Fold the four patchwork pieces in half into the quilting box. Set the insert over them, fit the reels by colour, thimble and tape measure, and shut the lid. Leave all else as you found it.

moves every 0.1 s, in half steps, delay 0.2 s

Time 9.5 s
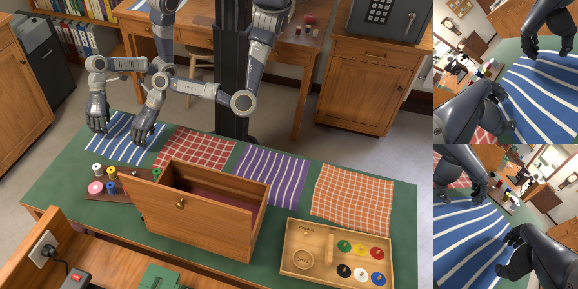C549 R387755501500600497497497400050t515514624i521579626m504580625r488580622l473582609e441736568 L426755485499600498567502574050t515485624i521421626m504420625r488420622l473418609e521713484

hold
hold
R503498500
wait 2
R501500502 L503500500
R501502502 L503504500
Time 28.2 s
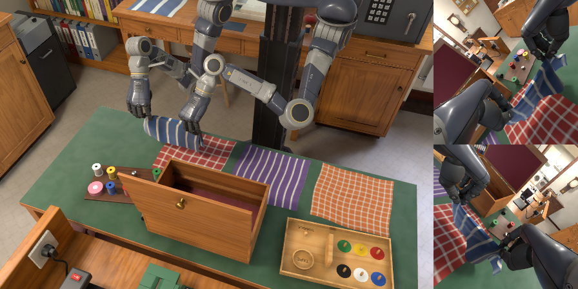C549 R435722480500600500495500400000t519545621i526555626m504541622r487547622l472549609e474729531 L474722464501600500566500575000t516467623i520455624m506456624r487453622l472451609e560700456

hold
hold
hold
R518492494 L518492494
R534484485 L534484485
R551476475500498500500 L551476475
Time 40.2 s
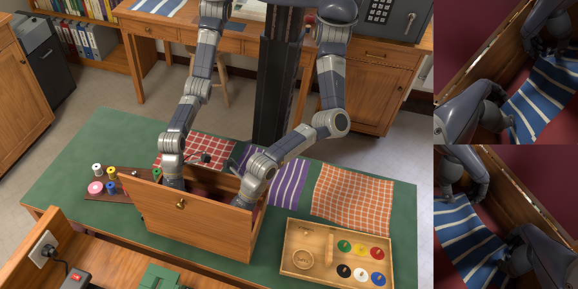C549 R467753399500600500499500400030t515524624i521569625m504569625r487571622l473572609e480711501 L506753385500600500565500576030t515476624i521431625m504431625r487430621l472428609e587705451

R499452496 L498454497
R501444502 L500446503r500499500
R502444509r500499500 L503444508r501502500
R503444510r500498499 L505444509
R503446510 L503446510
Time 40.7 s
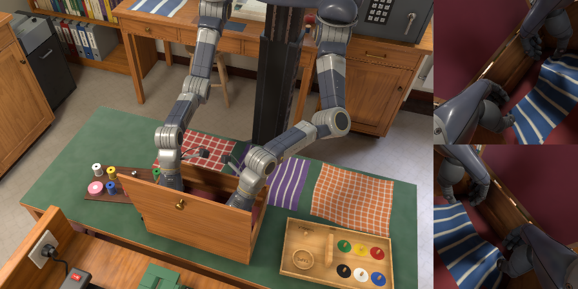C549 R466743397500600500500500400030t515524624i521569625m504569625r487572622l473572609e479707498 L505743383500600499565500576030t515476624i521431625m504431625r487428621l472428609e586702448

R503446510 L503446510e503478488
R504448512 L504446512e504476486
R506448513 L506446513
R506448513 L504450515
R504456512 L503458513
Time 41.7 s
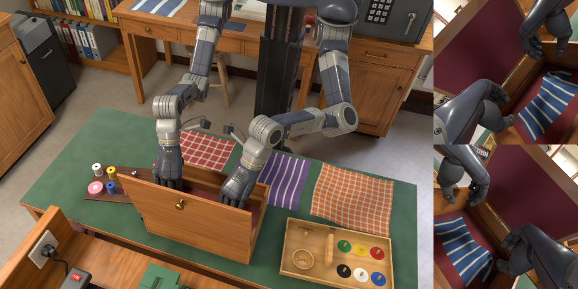C549 R467719402500600500500500400030t515524624i521569625m504569625r487570621l473572609e478703495 L507719387500600499565500576030t515476624i521431625m504431625r488430621l472428609e588694444

R501498504501500502500 L502498503
R502500506501504504500 L513496513
R506504508501510504500 L527494524
R509508511503516508500 L541490536
R511508514503522510500 L554488546501498502500
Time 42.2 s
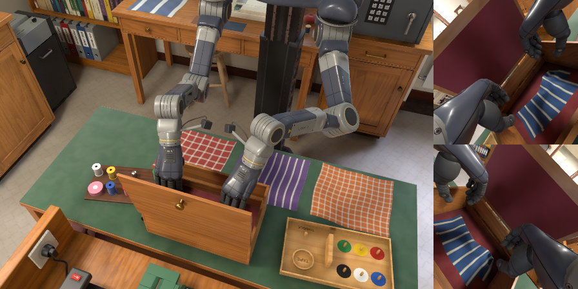C549 R468719402499600500498500400030t515524624i521569625m504569625r487570621l473572609e478703495 L509719389501600500565500576030t515476624i521431625m504431625r488430621l472428609e589695444

R512510516504524512500 L560488550e552524517
R512510516504522512500 L560488550e552520517
R511512514504522512500 L560488550
R511512514506522511500 L557488549502500499500
R507508512505518509500 L546490542
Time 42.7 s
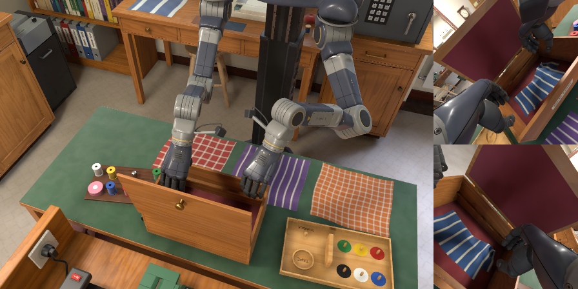C549 R471722406489599506475503403030t515524624i521569625m504569625r487570621l473572609e483707497 L525715402499600499564501577030t515476624i521431625m504431625r488430621l472428609e605703450

R505506509502514506500 L534494530
L518496516
hold
hold
R500498503
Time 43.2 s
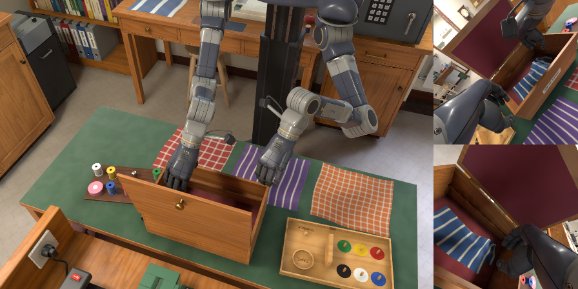C549 R472724408485598509465504406030t515524624i521569625m504569625r487570621l473572609e484708497 L533714408500600500564500577030t515476624i521431625m504431625r488430621l472428609e610706454

hold
hold
L498498504
R499500506
L498498504
hold
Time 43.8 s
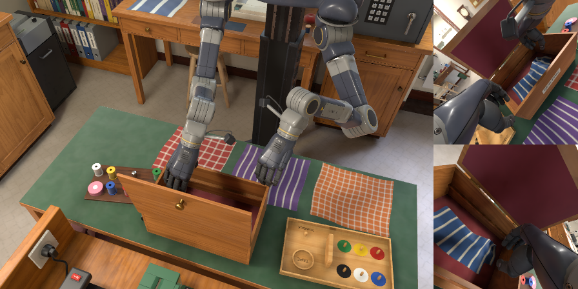C549 R472724408485598509465504406030t515524624i521569625m504569625r487570621l473572609e484708497 L533714409500600500564500577030t515476624i521431625m504431625r488430621l472428609e610706453

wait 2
Rt500499500i500502500
Rt500491501i499511502m500493496r501494498l500499500
Rt500479502i497524502m501478478r501482487l503486495
Rt500472500i495530499m502477463r502471467l506470479
Rt500472497i495524496m502486460r502477456l506470462
Ri497513496m501496474r502489464l502483461
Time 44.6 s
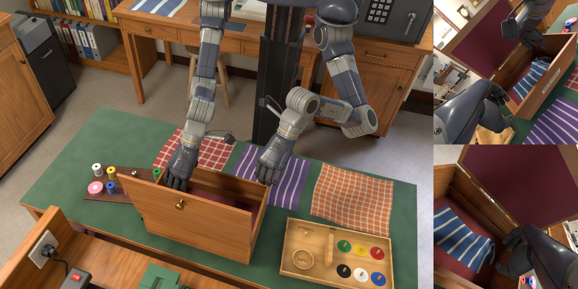C549 R472724408485598509465504406040t515516626i520581628m504559618r488563617l473568608e484708497 L533714409500600500564500577030t515476624i521431625m504431625r488430621l472428609e610706453

Rm500498489r501498481l501496473
Rm500498494l501500490
Rm500499496r500500495l501500495
R500502503t500508501i500497500r500501496l500501497
R500524503500500503500t500510501i500496500
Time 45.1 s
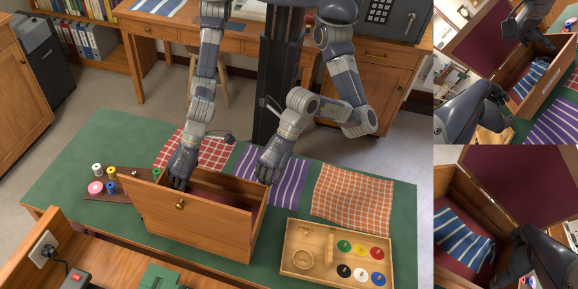C549 R472724408485598509465504406070t515488623i515602625m506544577r490539570l479538563e484708497 L533714409500600500564500577030t515476624i521431625m504431625r488430621l472428609e610706453

R501548504501500504500t500509501i500497500
R502540506t500507500i500501499
Rt500506500
Rt500506500i500504498
Rt500507500i500509498
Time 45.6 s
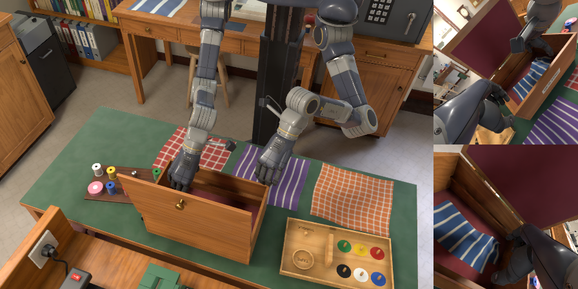C549 R472731408483598510465504406055t515499624i515593627m506543574r490540567l479539560e485711500 L533714409500600500564500577030t515476624i521431625m504431625r488430621l472428609e610706453

Rt500506500
Rt500506500
Rt500505500
Rt500505500
Rt500505500
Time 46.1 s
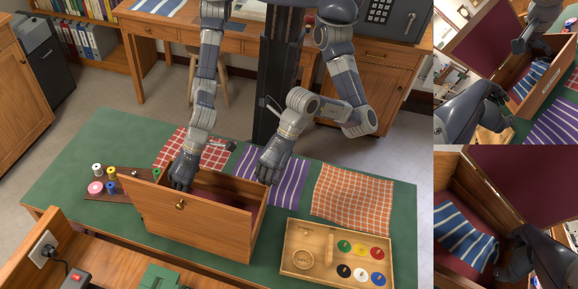C549 R472731408483598510465503406049t515509624i515601625m506543574r490540567l479539560e485711500 L533714409500600500564500577030t515476624i521431625m504431625r488430621l472428609e610706453

hold
Rt500503500
Rt500503500
hold
hold
Rt500502500
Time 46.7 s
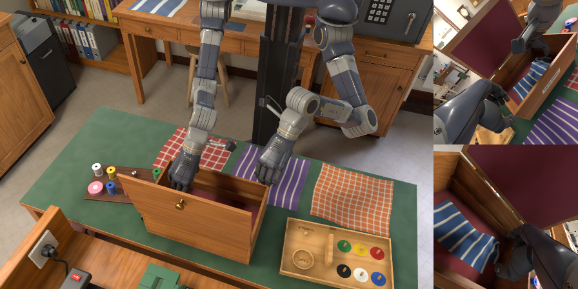C549 R472731408483598510465503406042t515516624i515601625m506543574r490540567l479539560e485711500 L533714409500600500564500577030t515476624i521431625m504431625r488430621l472428609e610706453

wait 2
Rt501503500i500493502m500500499r500500499l500500499
Rt500498500i500499500m501500500l501500500
Rt500501500i500498500m501500500
Rm500500501
Rt500501500m499500500
Rt500501500
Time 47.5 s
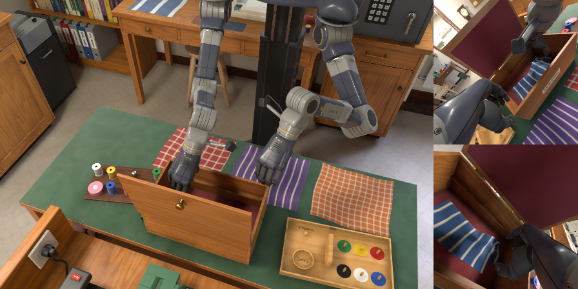C549 R472731408483598510465503406036t515518624i515594627m507543574r490540566l479539559e485711500 L533714409500600500564500577030t515476624i521431625m504431625r488430621l472428609e610706453

Rt500501500
Ri500508498
Rt500498500i500507498
Rt501511498i500492501m500500498r500500499l500500499
Rt500499500i500502499m501500500r499500500l499500500
Rt500501500i500503498r500500501
Rt499499501i499509497m500500501r500500501l500500501
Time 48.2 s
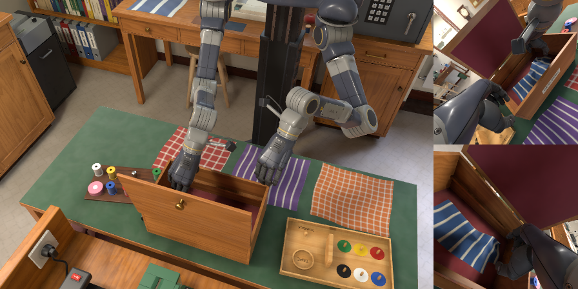C549 R472731408483598510465503406029t516523624i516590628m506543573r490540566l479539559e485711500 L533714409500600500564500577030t515476624i521431625m504431625r488430621l472428609e610706453

Rt500500501
Rt500501500i500504498
Rt500503500i500504498
Ri500509498
Rt500502500
Rt500502500
Rt500502500
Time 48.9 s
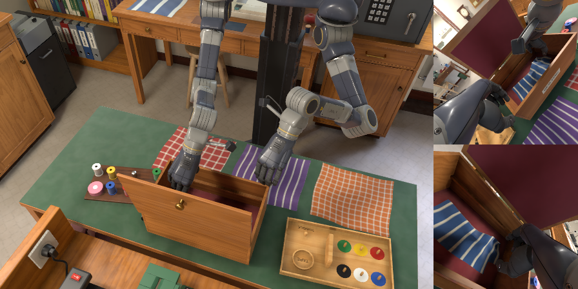C549 R472731408483598510465503406031t515524624i515597626m506543574r490540566l479539560e485711500 L533714409500600500564500577030t515476624i521431625m504431625r488430621l472428609e610706453

hold
Rt500502500
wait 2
Rt500501500
hold
Rt500504499i500493502r500500499l500500499
Rt500497500i500501500l500499500
Rt500501500i500498500
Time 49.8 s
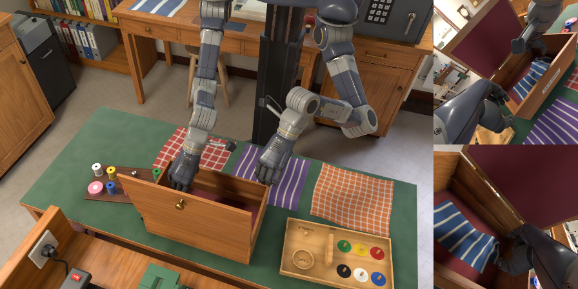C549 R472731408483598510465503406030t515528624i515601625m506543574r490540566l479539560e485711500 L533714409500600500564500577030t515476624i521431625m504431625r488430621l472428609e610706453

Rt500499500i500500499
hold
Rt500501500l500501500
Ri500504498
R500500503i500508498
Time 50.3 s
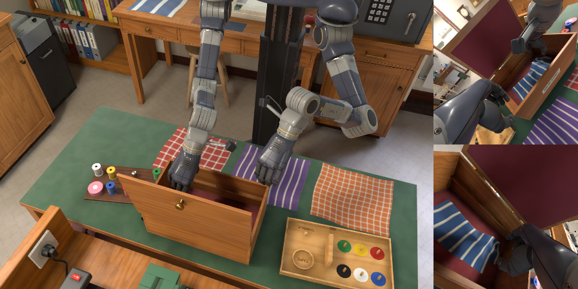C549 R472731408483598510465503406025t515529624i515593627m506543574r490540566l478539560e485711500 L533714409500600500564500577030t515476624i521431625m504431625r488430621l472428609e610706453

R500504503t500501500i500509498r500500501
R500510503t500501500
R500514503t500502500
R500518503
R500520503
R500520503t500501500
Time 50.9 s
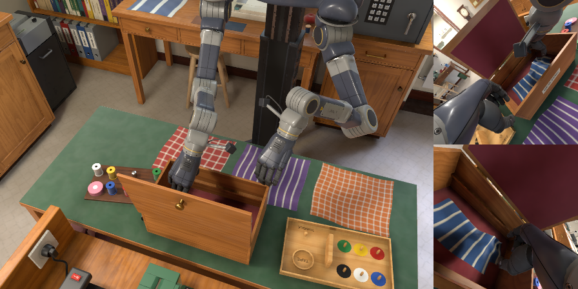C549 R472734408483598510465503406028t515530624i515602625m506543574r490540566l478539560e485712500 L533714409500600500564500577030t515476624i521431625m504431625r488430621l472428609e610706453

R500520503
R500520503t500500499i500495501
R500520503t501508497i500486503m500500498r500500498l501500498
R500518503t500500501i500496500m500500501r500500499l501500500
R500514503t500497501i500498499m500500501
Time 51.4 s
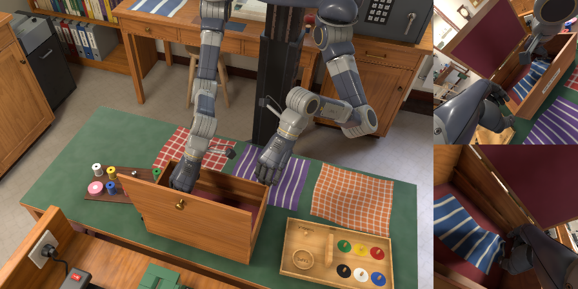C549 R472740408483598510465503406025t515531624i515599626m506543574r490540566l478539560e485714502 L533714409500600500564500577030t515476624i521431625m504431625r488430621l472428609e610706453

R500508503t499496502m500500501r500500501
R500504503t500500501i500498499
Rt500501500i500495500
Rt500504500i500495500
Ri500494500
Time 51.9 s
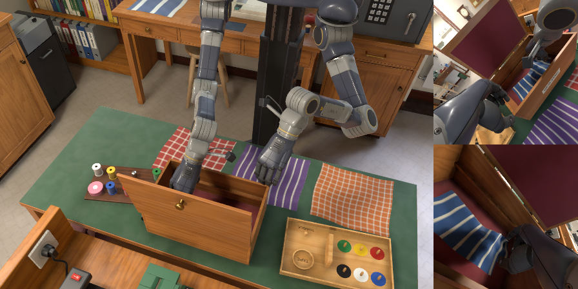C549 R472743408483598510465503406021t515532625i515592625m506543574r490540566l479539560e486715503 L533714409500600500564500577030t515476624i521431625m504431625r488430621l472428609e610706453

Rt500503500i500495500
Rt500503500i500495500
Rt500503500i500495500
Rt500504500i500495500
Rt500504500i500495500
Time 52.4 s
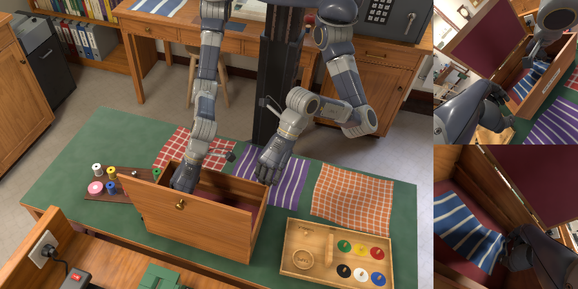C549 R472743408483598510465503406012t515536625i515584625m506543574r490540566l479539560e486715503 L533714409500600500564500577030t515476624i521431625m504431625r488430621l472428609e610706453

Rt500504500i500495500
Rt500504500i500495500
Ri500495500
Ri500495500
Ri500495500
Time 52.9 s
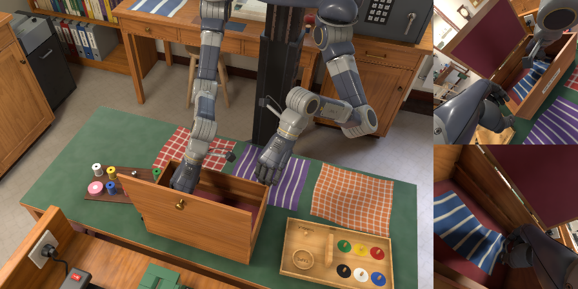C549 R472743408483598510465503406003t515542625i515576625m506543574r490540566l479539560e486715503 L533714409500600500564500577030t515476624i521431625m504431625r488430621l472428609e610706453

Ri500495500
Ri500495500
Ri500495500
Ri499495500
Ri499495500
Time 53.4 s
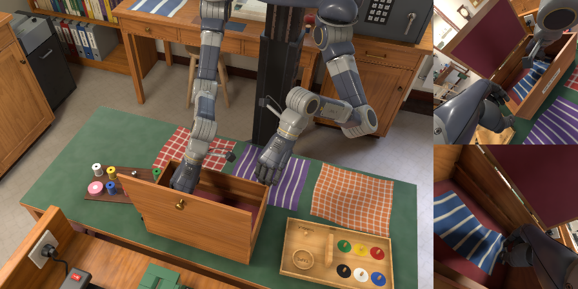C549 R472743408483598510465503406000t515543625i516569625m506543574r490540566l479539560e486715503 L533714409500600500564500577030t515476624i521431625m504431625r488430621l472428609e610706453

Ri500495500
Ri501494500
Ri501494500
Ri500494500
R501502502i500494500
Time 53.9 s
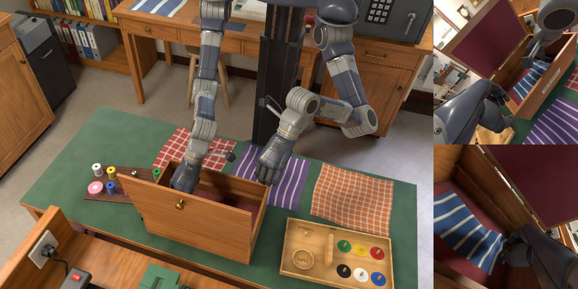C549 R472743408483598510465503406000t515543625i516562626m506543574r490540566l479539560e486715503 L533714409500600500564500577030t515476624i521431625m504431625r488430621l472428609e610706453

R501506502i501494500
R500510503i501494500
R500512503500502500500t500507498i501493498
R500514503t502520492i504480491m500500497r500500497l500500498
R500516503t503526489i505476488l500500497
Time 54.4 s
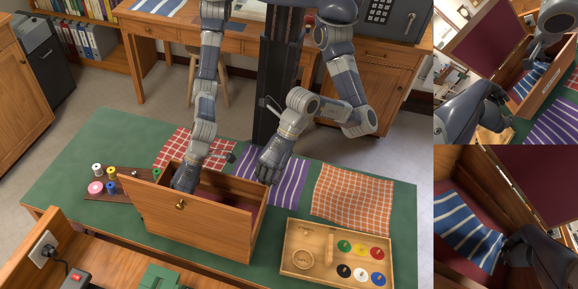C549 R472745408483598510465504406000t515542625i516555626m506543574r490540566l479539560e486715503 L533714409500600500564500577030t515476624i521431625m504431625r488430621l472428609e610706453

R500516503t502516493i503485493m500500497r500500497l501500497
R501514504t501506497i501495498m500500497r500500497l501501497
R501514504t501503498i501498499m500500497r500500497
R500514503t501502498m500500497r500500497l500500498
R500514503t500503498m500500497r500501498l500500498
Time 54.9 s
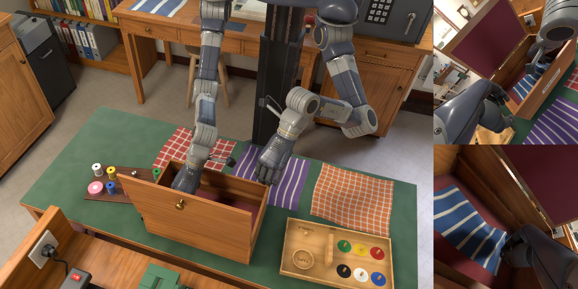C549 R472750409483598510464504407000t515543624i517554625m506543569r490540561l479540555e486716504 L533714409500600500564500577030t515476624i521431625m504431625r488430621l472428609e610706453

R500514503t500503499m500501498l500500499
R500512503m500501500
R500508503m500500501r499501500l500500501
R500504503r499501501
hold
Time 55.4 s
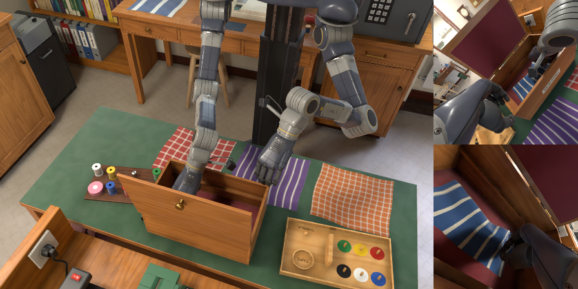C549 R472753409483598510464503407000t515542624i517554625m506544567r490541560l479540554e486717505 L533714409500600500564500577030t515476624i521431625m504431625r488430621l472428609e610706453

Rt501515495i502487495m500500501r500500501
Rt503527488i505475487m500500499r500500499l500500499
Rt504533483i506469482m500500498r500501498l500501498
Ri506469482m500500497r500501497
Rt506531484m500500497l501501498
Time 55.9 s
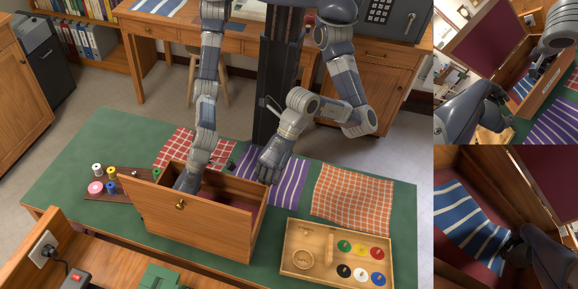C549 R472754409483598510464504407000t513545623i517553625m506544568r490541560l478540554e486717505 L533714409500600500564500577030t515476624i521431625m504431625r488430621l472428609e610706453

Ri507469482r500501498l500501498
Rt508531484i507468482m500501498r500501498
Rm500501498
hold
R500500503
R500502503
hold
